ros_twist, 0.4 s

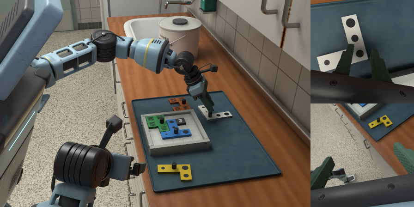R 416 -100 257, 13 77 -63, 98 -20 -4, 110. L 681 462 64, 52 -8 -85, -14 -99 0, 31. Base. Camera 548 -697 785, -6 85 -52, 100 7 -1

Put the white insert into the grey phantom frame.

right_twist: {linear: {x: 0.000, y: 0.000, z: 0.000}, angular: {x: 0.00, y: 0.00, z: 0.00}}
right_gripper: {position: 0.110}
left_twist: {linear: {x: 0.001, y: 0.004, z: -0.067}, angular: {x: 0.00, y: 0.00, z: 0.00}}
left_gripper: {position: 0.031}
cmd_vel: {linear: {x: 0.000, y: 0.000}, angular: {z: 0.000}}
